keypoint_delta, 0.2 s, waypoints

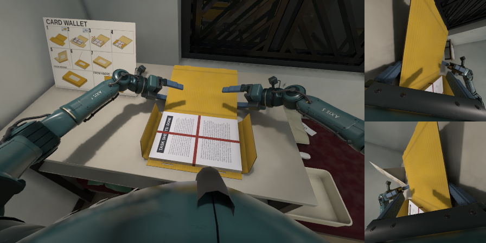R 200 419 486, -73 45 52, 60 78 16, 110. L -38 420 519, 86 46 23, 51 -78 -36, 110. Base. Head 9 49. Camera 485, 0 76 65, 100 0 0

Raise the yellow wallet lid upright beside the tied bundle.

R498501527490505475494493507 L437495512478537450537458480 B500499500 E501499
